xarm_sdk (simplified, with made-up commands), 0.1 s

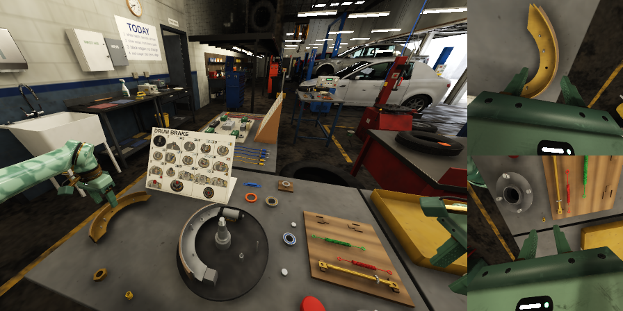R 383 -326 1065, 0 -1 -100, 100 0 0, 32. L 440 593 944, 0 0 -100, 1 100 0, 66. Base. Head 14 31. Camera 155 23 1394, 83 21 -51, 25 -97 0
right.set_servo_cartesian([383.0, -326.3, 1064.8, 180.0, 0.6, 89.9])
right.set_gripper_position(250)
left.set_servo_cartesian([439.8, 592.6, 944.2, -179.8, -0.3, 179.3])
left.set_gripper_position(507)
base.move(0.0, 0.0, 0.0)
head.move(14.4, 30.6)

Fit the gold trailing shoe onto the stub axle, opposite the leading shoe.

right.set_servo_cartesian([382.9, -326.5, 1064.8, 180.0, 0.6, 89.9])
left.set_servo_cartesian([440.8, 601.4, 937.1, -180.2, -0.1, 179.3])
